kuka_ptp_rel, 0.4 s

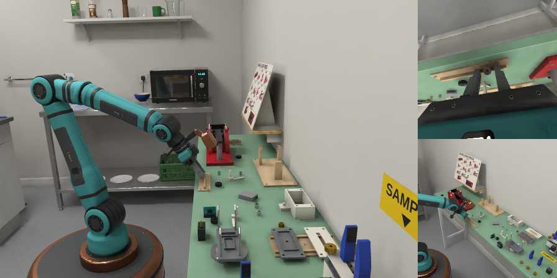R joints 8 -24 134 17 39 -29, 511 -26 22, 55 10 -83, -18 98 0, 31. Camera 761 -1204 490, -17 95 -26, 98 17 -3

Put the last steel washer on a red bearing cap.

PTP_REL {A1 -0.02, A2 0.10, A3 -0.10, A4 0.03, A5 0.04, A6 0.00}
GRIP(0.0)
